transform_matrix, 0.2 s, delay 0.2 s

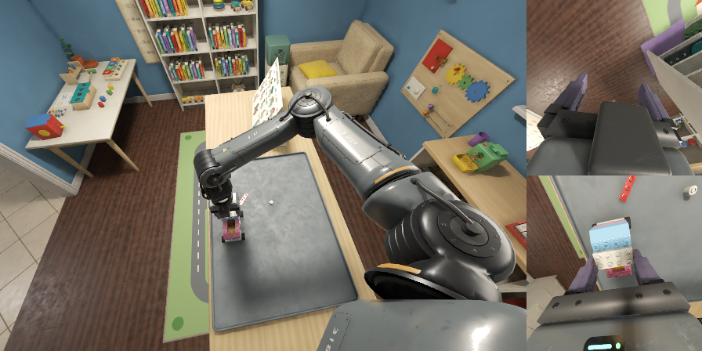R 464 -205 136, 0 0 -100, -74 -68 0, 63. L 208 610 97, 0 0 -100, 0 -100 0, 94. Base. Head -55 58. Camera 200 -57 833, 31 -44 -84, -82 -58 0
right matrix: 0.677 -0.736 -0.001 0.464 -0.736 -0.677 0.002 -0.205 -0.002 -0.001 -1.000 0.136; gripper: 0.063
left matrix: 1.000 0.000 0.001 0.208 0.000 -1.000 -0.001 0.610 0.001 0.001 -1.000 0.097; gripper: 0.094
base: 0.000 0.000 0.000
head: -0.958 1.007

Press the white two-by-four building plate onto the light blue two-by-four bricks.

right matrix: 0.677 -0.736 -0.006 0.460 -0.736 -0.677 0.001 -0.205 -0.005 0.004 -1.000 0.127; gripper: 0.053
left matrix: 1.000 0.000 0.000 0.207 0.000 -1.000 0.000 0.611 0.000 0.000 -1.000 0.098
